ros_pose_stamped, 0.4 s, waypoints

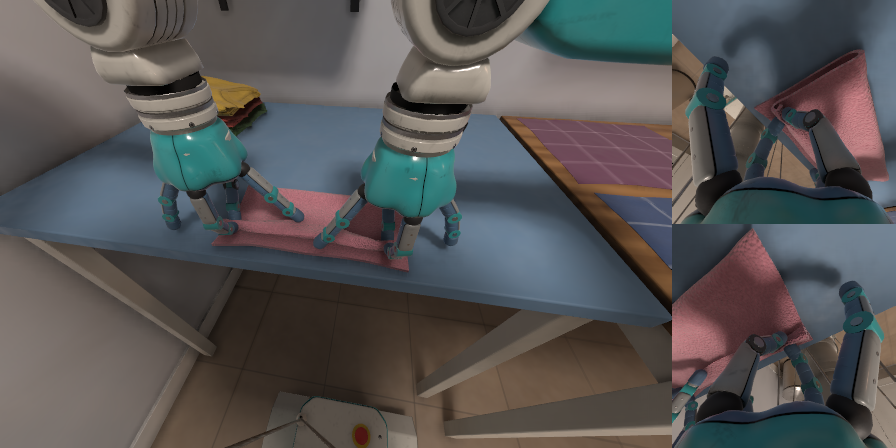R 337 -25 824, 1 0 -100, -98 -19 -1, 0, tips 0 -5 123, 75 0 122, 0 9 121, -83 0 119. L 340 176 825, 0 -1 -100, 98 20 0, 0, tips 0 5 123, 75 0 122, 0 -8 121, -85 0 118. Base. Head 9 46. Camera 157 12 1031, 69 10 -72, 15 -99 0
right_pose: {position: {x: 0.3369, y: -0.0247, z: 0.8241}, orientation: {x: -0.773, y: 0.635, z: -0.001, w: 0.003}}
right_gripper: {position: 0.0001}
right_thumb: {thumb_x: 0.0000, thumb_y: -0.0046, thumb_z: 0.1235}
right_index: {index_x: 0.0749, index_y: 0.0000, index_z: 0.1215}
right_middle: {middle_x: 0.0000, middle_y: 0.0089, middle_z: 0.1213}
right_ring: {ring_x: -0.0825, ring_y: 0.0000, ring_z: 0.1191}
left_pose: {position: {x: 0.3402, y: 0.1760, z: 0.8248}, orientation: {x: 0.633, y: 0.775, z: -0.002, w: 0.004}}
left_gripper: {position: 0.0000}
left_thumb: {thumb_x: 0.0000, thumb_y: 0.0054, thumb_z: 0.1233}
left_index: {index_x: 0.0753, index_y: 0.0000, index_z: 0.1217}
left_middle: {middle_x: 0.0000, middle_y: -0.0080, middle_z: 0.1214}
left_ring: {ring_x: -0.0847, ring_y: 0.0000, ring_z: 0.1178}
base: {forward: 0.0000, left: 0.0000, turn_left: 0.000}
head: {pan: 0.151, tilt: 0.801}

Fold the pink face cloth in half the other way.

right_pose: {position: {x: 0.3314, y: -0.0246, z: 0.8239}, orientation: {x: -0.773, y: 0.635, z: -0.001, w: 0.003}}
right_gripper: {position: 0.0053}
right_thumb: {thumb_x: 0.0000, thumb_y: -0.0163, thumb_z: 0.1219}
right_index: {index_x: 0.0897, index_y: 0.0000, index_z: 0.1138}
right_middle: {middle_x: 0.0000, middle_y: 0.0169, middle_z: 0.1207}
right_ring: {ring_x: -0.0917, ring_y: 0.0000, ring_z: 0.1122}
left_pose: {position: {x: 0.3345, y: 0.1758, z: 0.8244}, orientation: {x: 0.633, y: 0.775, z: -0.002, w: 0.004}}
left_gripper: {position: 0.0055}
left_thumb: {thumb_x: 0.0000, thumb_y: 0.0171, thumb_z: 0.1218}
left_index: {index_x: 0.0904, index_y: 0.0000, index_z: 0.1131}
left_middle: {middle_x: 0.0000, middle_y: -0.0170, middle_z: 0.1208}
left_ring: {ring_x: -0.0913, ring_y: 0.0000, ring_z: 0.1127}
